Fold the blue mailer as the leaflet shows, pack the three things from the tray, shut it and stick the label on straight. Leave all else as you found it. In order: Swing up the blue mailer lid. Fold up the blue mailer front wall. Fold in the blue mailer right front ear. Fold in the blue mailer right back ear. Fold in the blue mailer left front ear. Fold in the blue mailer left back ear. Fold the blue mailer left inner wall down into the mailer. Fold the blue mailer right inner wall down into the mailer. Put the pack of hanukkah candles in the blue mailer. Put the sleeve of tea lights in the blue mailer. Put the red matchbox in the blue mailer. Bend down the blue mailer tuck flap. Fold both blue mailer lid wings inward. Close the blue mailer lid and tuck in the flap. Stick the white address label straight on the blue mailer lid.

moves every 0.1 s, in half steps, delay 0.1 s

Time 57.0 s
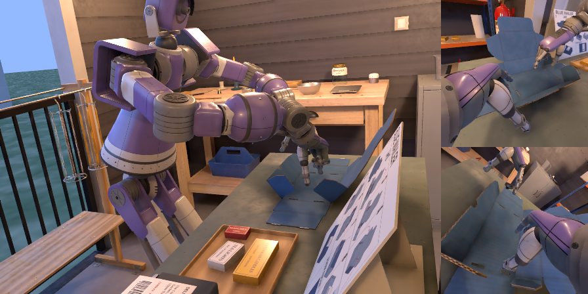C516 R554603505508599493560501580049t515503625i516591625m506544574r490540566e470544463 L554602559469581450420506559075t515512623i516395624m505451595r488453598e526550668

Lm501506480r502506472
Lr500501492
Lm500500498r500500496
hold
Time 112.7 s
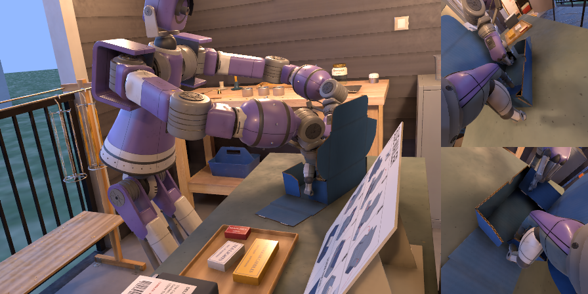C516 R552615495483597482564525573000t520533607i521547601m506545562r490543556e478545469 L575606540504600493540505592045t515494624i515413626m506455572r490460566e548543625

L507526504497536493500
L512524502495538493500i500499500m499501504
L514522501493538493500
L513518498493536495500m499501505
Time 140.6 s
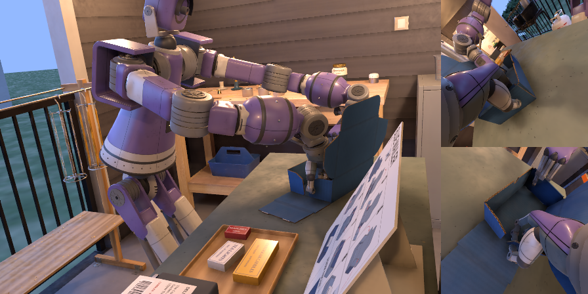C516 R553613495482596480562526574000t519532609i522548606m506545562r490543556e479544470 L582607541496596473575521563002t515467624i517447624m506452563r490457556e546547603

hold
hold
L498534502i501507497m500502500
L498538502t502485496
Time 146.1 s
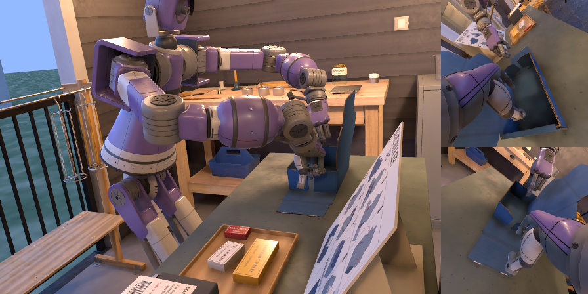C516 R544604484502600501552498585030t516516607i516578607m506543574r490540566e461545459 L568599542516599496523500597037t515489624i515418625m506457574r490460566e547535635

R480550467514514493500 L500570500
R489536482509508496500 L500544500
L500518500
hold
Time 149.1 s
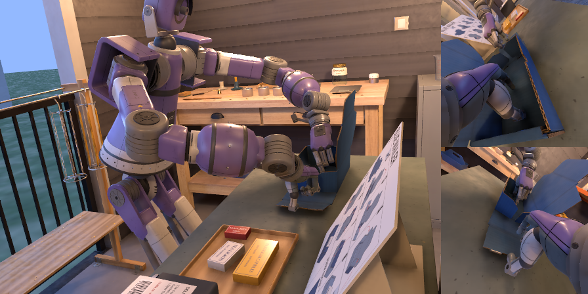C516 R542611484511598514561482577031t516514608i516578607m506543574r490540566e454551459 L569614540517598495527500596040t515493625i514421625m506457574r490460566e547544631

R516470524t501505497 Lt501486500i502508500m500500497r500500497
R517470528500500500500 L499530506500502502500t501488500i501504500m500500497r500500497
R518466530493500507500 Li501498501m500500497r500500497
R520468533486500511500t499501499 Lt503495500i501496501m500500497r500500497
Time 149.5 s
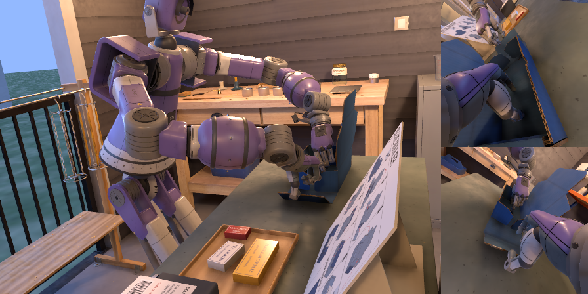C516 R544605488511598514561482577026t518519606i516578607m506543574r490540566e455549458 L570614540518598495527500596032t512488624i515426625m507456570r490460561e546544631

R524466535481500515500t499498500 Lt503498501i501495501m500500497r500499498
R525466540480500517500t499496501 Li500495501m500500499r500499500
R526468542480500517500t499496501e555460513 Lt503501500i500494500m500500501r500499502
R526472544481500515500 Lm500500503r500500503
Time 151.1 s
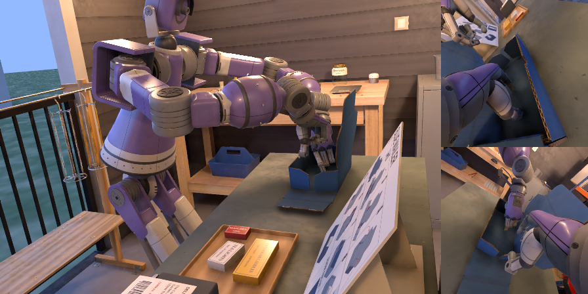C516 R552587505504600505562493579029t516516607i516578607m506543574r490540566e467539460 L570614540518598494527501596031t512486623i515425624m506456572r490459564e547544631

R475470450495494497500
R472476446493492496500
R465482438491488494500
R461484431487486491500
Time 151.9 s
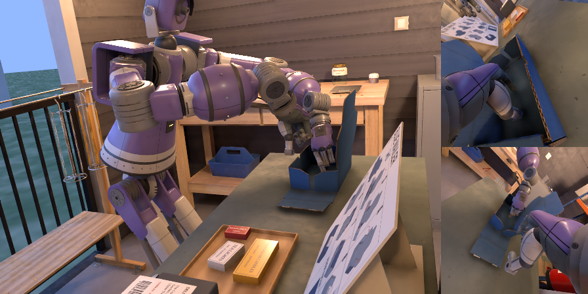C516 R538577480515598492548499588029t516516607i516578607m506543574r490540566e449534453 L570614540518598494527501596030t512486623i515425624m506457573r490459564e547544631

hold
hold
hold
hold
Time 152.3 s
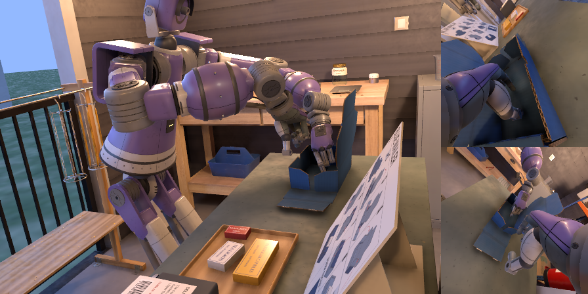C516 R537577480515598492547500588029t516516607i516578607m506543574r490540566e449534453 L570614540518598494527501596030t512486623i515425624m506457573r490459564e547544631

R504504499
R507504497
hold
hold
hold
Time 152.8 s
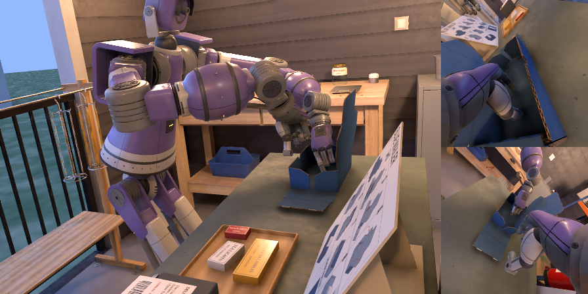C516 R538578480515598492547500588029t516516607i516578607m506543574r490540566e450534453 L570614540518598494527501596030t512486623i515425624m506457573r490459564e547544631

R506534501505504503500
R508566502509510506500
R508584502511512506500
R510580500513512507500
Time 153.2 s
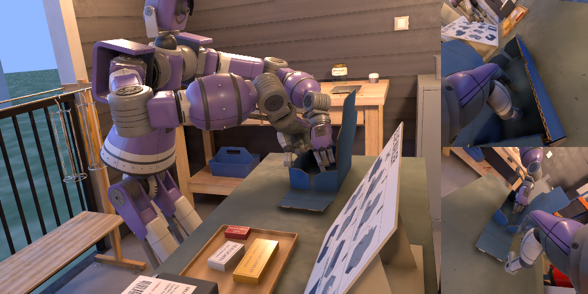C516 R539588480512599496552497585029t516516607i516578607m506543574r490540566e451538454 L570614540518598494527501596030t512486624i515425624m506457573r490459564e547544631

R510582502513512507500
R510580502511514506500e510530510
R510582502511514506500e512532513
R508574500511512504500e514532513
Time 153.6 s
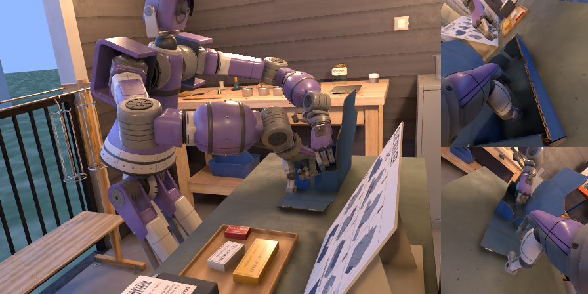C516 R540605481507600504560492579029t516516607i516578607m506543574r490540566e453545457 L570614540518598494527501596030t512486623i515425624m506457573r490459564e546544631

R506552501507508504500
hold
R504502499500500500500
R502500498
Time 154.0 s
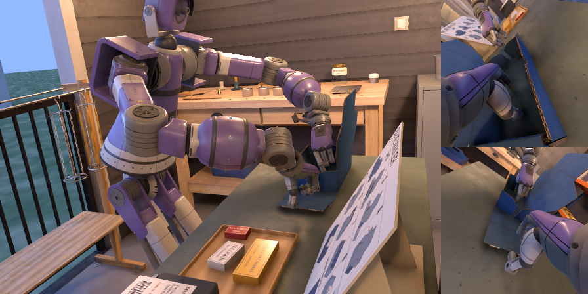C516 R541611481506600507563491577029t516516607i516578607m506543574r490540566e454548458 L570614540518598494527501596030t512486624i515425624m506457573r490459564e546544631

hold
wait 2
R504520501
R504538501
R504540503
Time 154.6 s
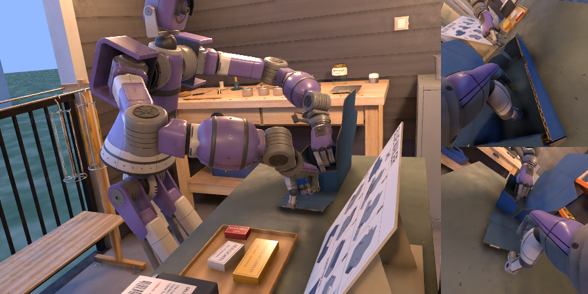C516 R541613481506600507563491577029t516516607i516578607m506543574r490540566e455550459 L570614540518598494527501596030t512486624i515425624m506457573r490459564e546544631

R504528501
R505518505
R507512507
R508508512
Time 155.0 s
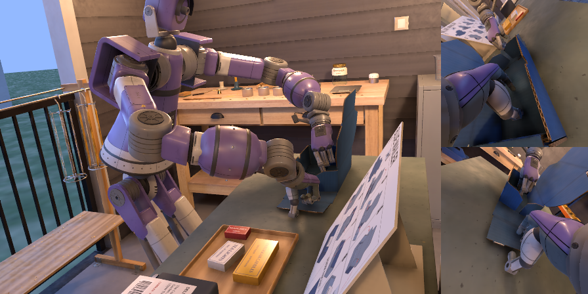C516 R541618482506600507563490577029t516516607i516578607m506543574r490540566e456552460 L570614540518598494527501596030t512486624i515425624m506457573r490459564e546544631

R509508514
R509506516
R509502514502500498500
R508496512505500497500
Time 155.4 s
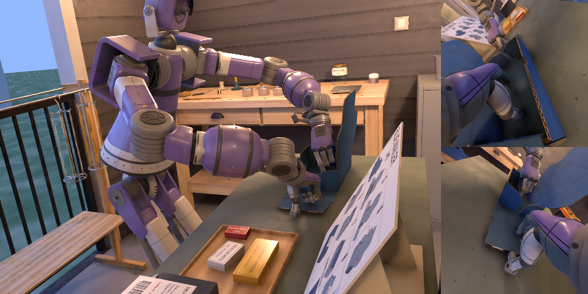C516 R542618484506600507563491577030t516515607i516578607m506543574r490540566e456552460 L570614540518598494527501596031t512486624i515425624m506457573r490459564e546544631

R506488511507500497500t500502500
R508482512507500495500 L497532505
R508480512507500495500t501503499
R509478514507498495500
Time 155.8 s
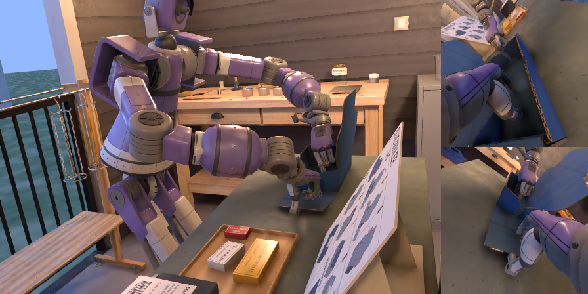C516 R542615485509599510563486577031t515514608i516578607m506543574r490540566e455552460 L570614540518598494527501596031t512487624i515426624m506457573r490459564e546544631

R511476516509498496500t501504498
R511476518507500495500
R510476512505500497500t501503499
R510470512500500500500
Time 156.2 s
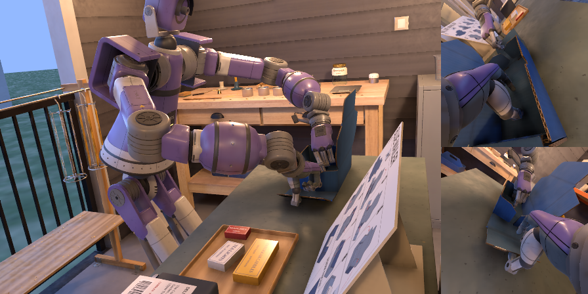C516 R544610488512598515562481576028t516518606i516578607m506543574r490540566e454552459 L570614540518598494527501596030t512486623i515425624m506457573r490459564e546544631

R513468517497500504500t501500500e511476494
R516468524490500508500t500499500
R519468528485500513500
R524468535481500515500t499499500
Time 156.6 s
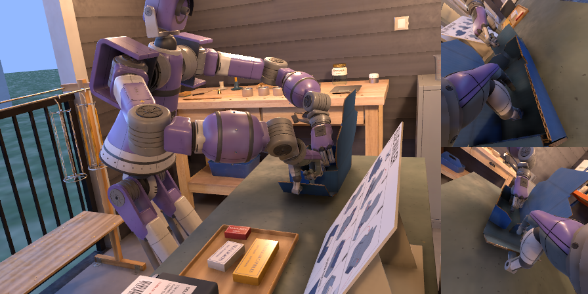C516 R546603492509599511562486577028t517517606i516578607m506543574r490540566e459546459 L570614540518598494527501596030t512486623i515425624m506457573r490459564e547544631

R525470540480500517500
R528470544480500517500
R530474545480502517500
R531480549480502517500
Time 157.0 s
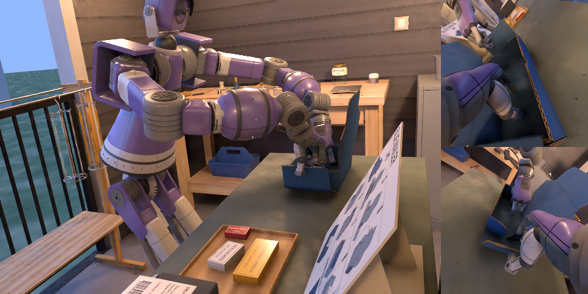C516 R550597500497600497563504578029t516516607i516578607m506543574r490540566e470540462 L570614540518598494527501596031t512486623i515425624m506457573r490459564e547544631

R530486547483500513500t500499500e559472532
R524482542500500500500e531484518
R520478533517500487500
R517482528524500482500
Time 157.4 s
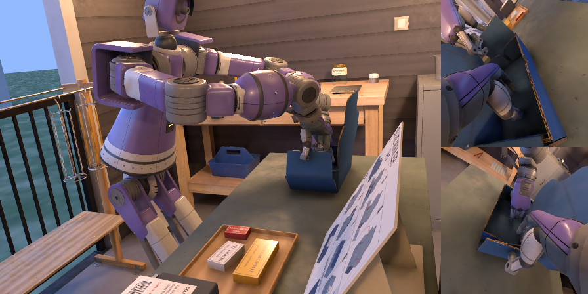C516 R555592509493599491563511577030t516516607i516578607m506543574r490540566e476537466 L570614540518598494527501596030t512486623i515425624m506457573r490459564e546544631

R514488523520500483500
R505494503514500489500
R493496482509500494500t500501500
R485492462505500497500
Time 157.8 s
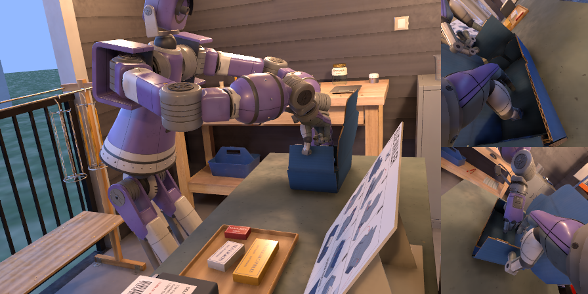C516 R556589513503600504563495577030t516516607i516578607m506543574r490540566e472540464 L570614540518598494527501596030t512486623i515425624m506457573r490459564e546544631

R481486453
R479476451498498500500
R477470451496496499500
R474470448495494497500
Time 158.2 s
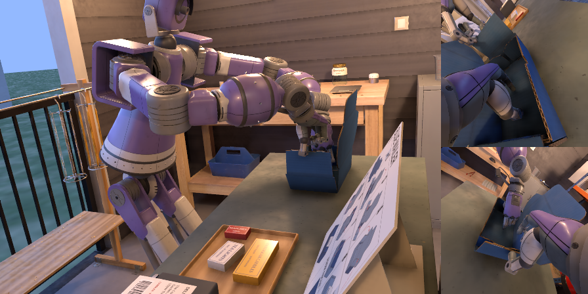C516 R552585504505600504562493578029t516516607i516578607m506543574r490540566e466538460 L570614540518598494527501596031t512486623i515425624m506457573r490459564e546544631

R470478445493492496500e462482478
R465484440489488494500e455482479 Le498508498
R460486435487484491500e451484480
R459484431485482491500
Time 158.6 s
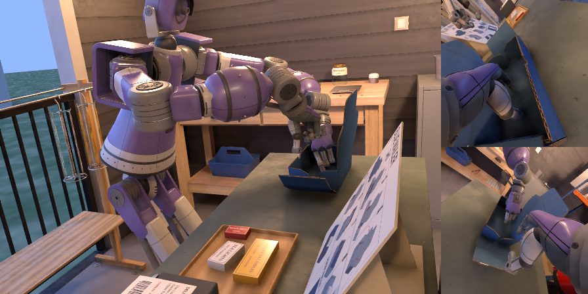C516 R545580492509600498557496582029t516516607i516578607m506543574r490540566e456534455 L570614540518598494527501596030t512486623i515425624m506457573r490459564e547543631

R460488435485484493500
R478492459491490494500
hold
R503504496
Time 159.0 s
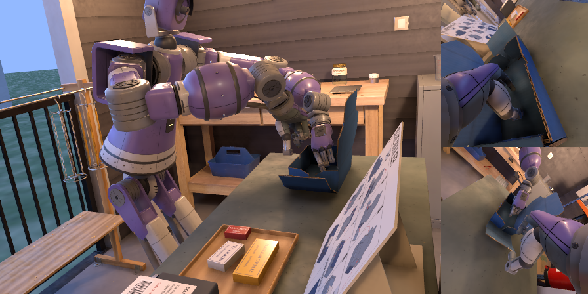C516 R538578481516598492549500587029t516516607i516578607m506543574r490540566e449533453 L570614540518598494527501596031t512486623i515425624m506457573r490459564e547543631

hold
hold
R504502499t501498504i499503506
Rt502491512i498512514
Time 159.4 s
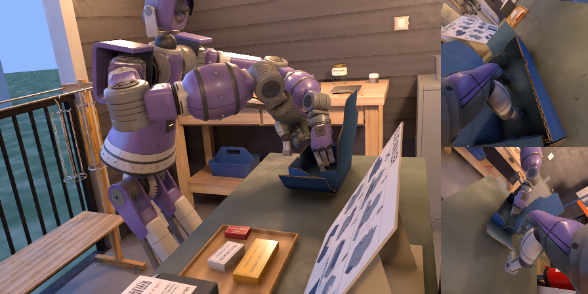C516 R538578481515598492549500587029t516516607i516578608m506543574r490540566e449533453 L570614540518598494527501596031t512486623i515425624m506457573r490459564e547543631

Rt501482516i499521516
Rt497477511i501522508
Rt499482504i501512502
Rt500490499i501505499
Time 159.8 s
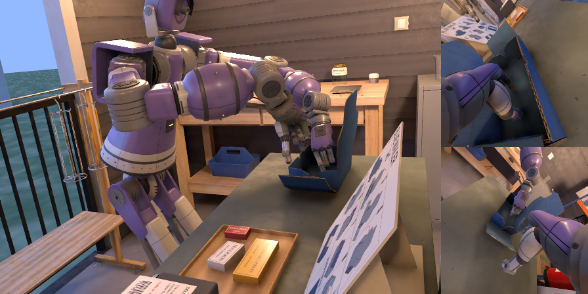C516 R538578481515598492549500587063t516495624i515603624m506543574r490540566e450533453 L570614540518598494527501596031t512486623i515425624m506457573r490459564e547543631

Rt500496499
Ri500501500
hold
R495510493502500498500t500511502i500488502
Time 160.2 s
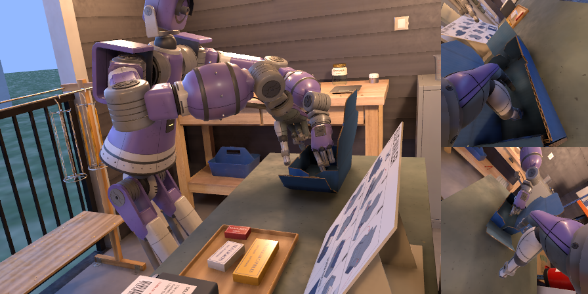C516 R538578481515598492549500587071t515488623i515606623m506543574r490540566e450533453 L570614540518598494527501596031t512486623i515425624m506457573r490459564e547543631

R480524480507500495500t500517502i500488502
R467536469511500494500t500515501i500489501
R464540466513502494500t500511500i500490500
R469544471513502494500t500499500i500499500
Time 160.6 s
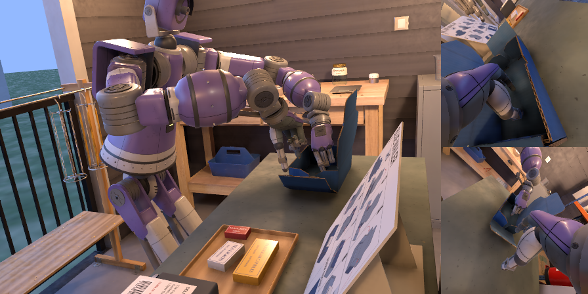C516 R533582477519598497549493587048t516505625i515592626m506543574r490540566e441536452 L570614540518598494527501596031t512486623i515425624m506457573r490459564e547543631

R479550482509500496500t500511500i500488500m500500498r500500499
R488554489507500497500t500502500i500499500m500501500r500501500
R498548498i500497499
R505542503t500502499i500495499m500500501
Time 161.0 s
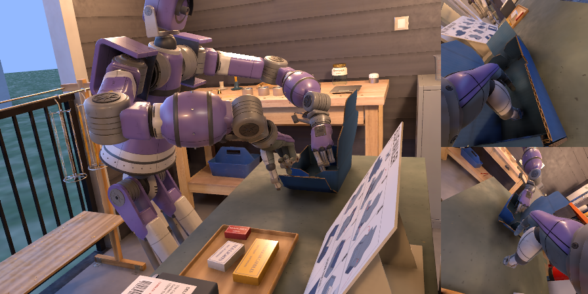C516 R529592474522598503549486586039t516510625i515585626m506544574r490540566e437540453 L570614540518598494527501596031t512486623i515425624m506457573r490459564e547543631

R508538510t500518498i501479498m500500498r500500498
R511532514t500501500i500499501m500499500r500499500e512506502
R514524521
R517512520i499510500m500500501
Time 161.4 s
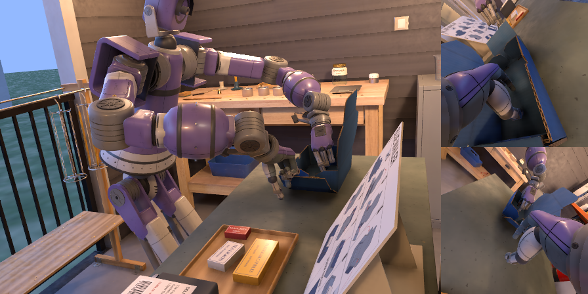C516 R530599476522598503549486586028t515517624i515576626m506543574r490540565e439542453 L570614540518598494527501596031t512486623i515425624m506457573r490459564e547543631

R510506512
hold
Ri500502500
hold
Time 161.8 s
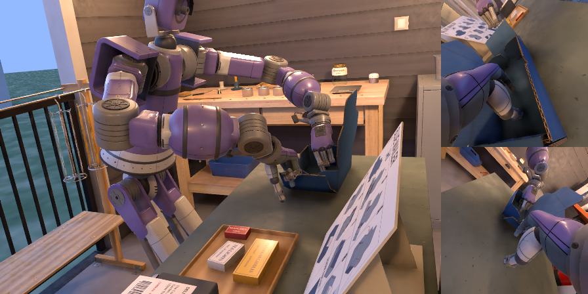C516 R531600478522598503549486586036t515511625i515582625m506544574r490540566e440542453 L570614540518598494527501596031t512486623i515425624m506457573r490459564e547543631

R508496510502500498500
R515488527i501502500
R520482543504498499500
R523482547505500497500
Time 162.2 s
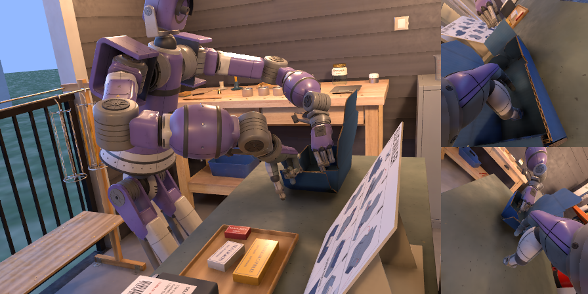C516 R533598482522597504549485586037t516511625i515583625m506544574r490540566e442543454 L570614540518598494527501596031t512486623i515425624m506457573r490459564e547543631

R526486546507500495500
R526492546509500496500
R527502548509500496500
R528510546509500496500i499500501e523510507
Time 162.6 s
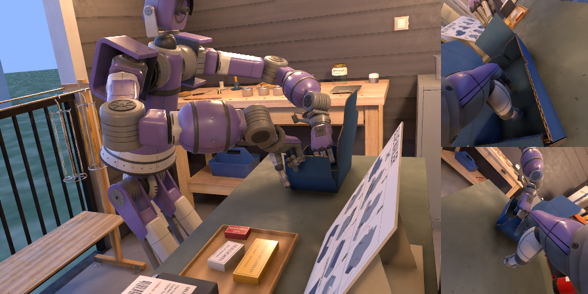C516 R537595493525596510548479585038t516511625i516584625m506544574r490540566e445545455 L570614540518598494527501596031t512486623i515425624m506457573r490459564e547543631

R528510546507500495500
R530504547507500497500i499499500
R523500537505500497500
R513500517
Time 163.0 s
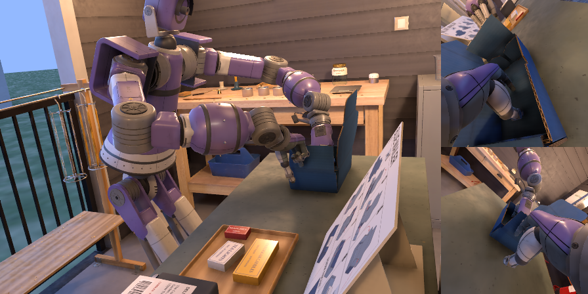C516 R543596503528595515548473584037t516511625i515581626m506544574r490540566e450547456 L570614540518598494527501596031t512486623i515425624m506457573r490459564e547543631

Ri500502500
Ri501503500
hold
R505502505502500500500t499505500i500495500
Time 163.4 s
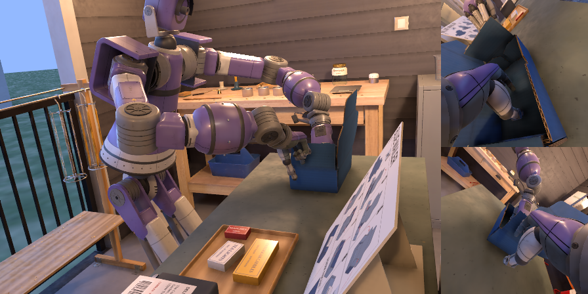C516 R543596504529595515547472584037t515511625i515582626m506544574r490540566e451547456 L570614540518598494527501596031t512486623i515425624m506457573r490459564e547543631

R511502518504500499500t500510500i500488500
R513506525507498497500t500511500i500488500
R514510523509498496500t500511500i500494500
R514516521509500496500t500502499i500496499
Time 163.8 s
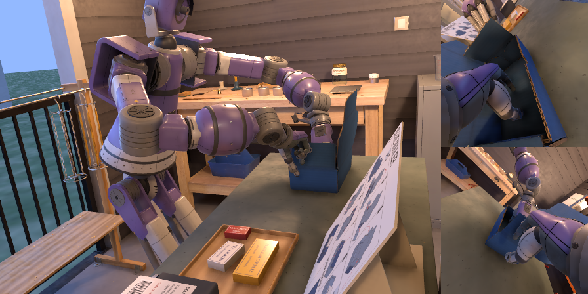C516 R545596508531593519546468583018t515522625i515567625m507544574r490540566e452549458 L570614540518598494527501596031t512486623i515425624m506457573r490459564e547543631

R514518521509500496500t501514496i502485496m500500498r500501498
R514526523507500497500t502526492i504477492m500500497r500500497
R514530521t503527491i504480492m500500497r500500497
R513526519496498501500t499491503i497520506m500500502r500500502
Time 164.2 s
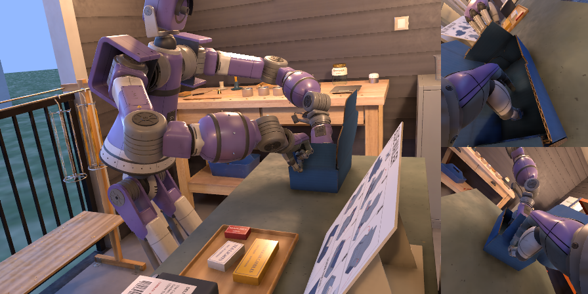C516 R548599512534591524546462581000t516536621i520545618m507544571r490540563e453553459 L570614540518598494527501596031t512487624i515426624m506457573r490459564e547543631

R511528518489494506500i495528508
R512534523481492513500i493534509e541484508
R516540524474496517500t500497501i493539509e551476508
R516546522470498518500i490543508e553476512
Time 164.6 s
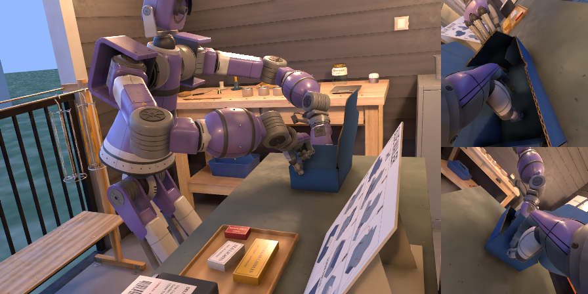C516 R548599514528595514545474586002t515527624i519545618m507544574r490540566e460548460 L569614540518598494527501596035t511491624i514425624m507457573r490459564e547543631

R513552519468498518500i490547507e552480516
R510546520467500520500i490546504 L497530504
R507550518465500522500i491545502
R509546516472500517500
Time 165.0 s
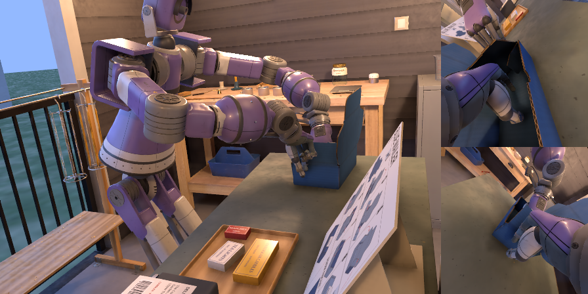C516 R548605515516598494546497589015t515527624i514571627m507544574r490540566e468544462 L570614540518598494527501596038t510495624i514428624m507457573r490459564e546543631

hold
Ri496516497
Ri497509498
Ri497504498
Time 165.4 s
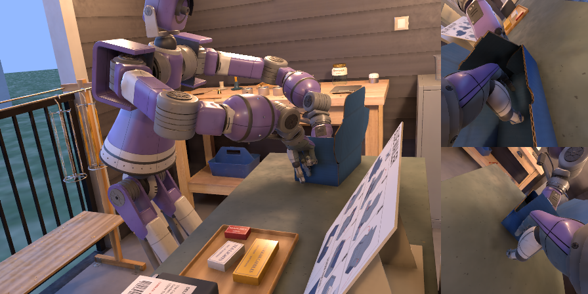C516 R549608516514598489546504589022t515527624i512585627m507544574r490540566e471543464 L570614540518598494527501596039t510495624i514425624m507457573r490459564e547543631

Ri498501498
R509502506498500502500i499498499
Ri499498499
Ri499497499
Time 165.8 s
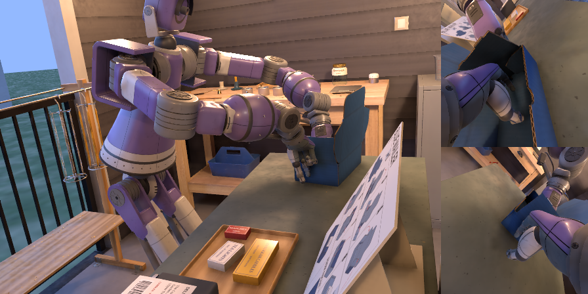C516 R549607516514598488545504589018t515527625i513577626m507544574r490540566e471543464 L570614540518598494527501596039t510495624i514425624m507457573r490459564e547543631

Ri499497499
Ri499497499
Ri499498500
Ri499499500
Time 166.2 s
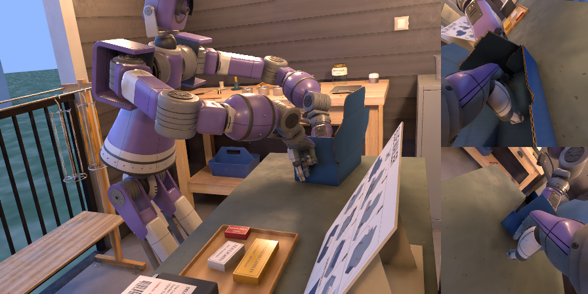C516 R549607516514598489545504589015t515527625i514570625m507544574r490540566e472543464 L570614540518598494527501596039t510494624i514425624m507457573r490459564e547543631

Ri499499500
R504504499
Ri499500500
Ri499500500
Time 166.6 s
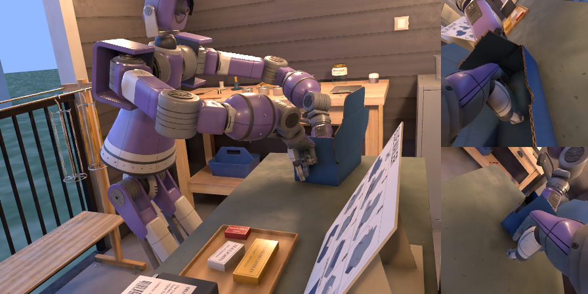C516 R549607516514598488545504589014t515527625i515568625m507544574r490540566e472543464 L570614540518598494527501596039t510494624i514425624m507457573r490459564e547543631

R501504496500504500500t500495500i499504500 L493524503
R487500491505512497500t500491500i499510500 L493508503
R474496485512518492500i500511500 L498492508502502502500
R464490477516520489500t500496500 L510484520502508502500i501495501r500500501
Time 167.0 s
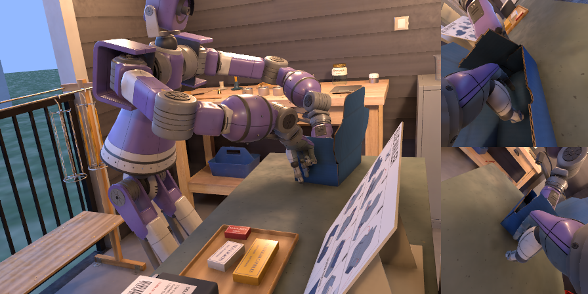C516 R547607515516598491552499586025t515520625i514576626m507544574r490540566e467543461 L570614541517598495528500596036t514490624i515420625m507457573r490459564e547543632

R459488469516518489500i501502500 L528480534500514500500t501498500m500500501r500500502
R461486462516516491500i501498500 L537488548500518500500t500501500i500498500
R467484459516510491500i500497500 L537498548500518500500t500501500
R472480454514506493500i500497500 L535512542500516502500
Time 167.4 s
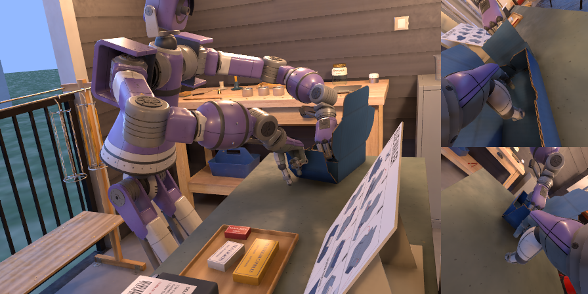C516 R540603508523597501560485578026t515519625i515577626m507544574r490540566e451543455 L576610549516598493539501592037t515489624i515418625m507457574r490460566e546543636

R474476454509502494500 L525524529500512500500
R479464463509500494500 L511534514
R483462474509498494500e463482491 L505534505
R491478486 L500526502502500500500
